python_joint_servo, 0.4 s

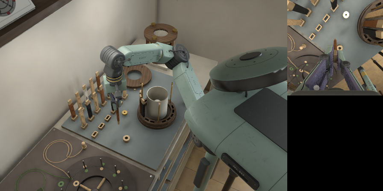R joints 22 112 -58 105 -58 111 -61, 536 239 1081, 1 1 -100, -39 -92 -2, 7. Torso joints 601. Base. Camera -141 603 1916, 56 -42 -72, -60 -80 0
arm.servo_j([0.377, 1.962, -1.010, 1.829, -1.018, 1.946, -1.071])
arm.gripper.move(0.007)
torso.move(0.601)
base.move(0.000, 0.000, 0.000)

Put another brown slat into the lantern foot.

arm.servo_j([0.688, 1.937, -0.847, 2.062, -0.856, 1.956, -1.698])
arm.gripper.move(0.000)
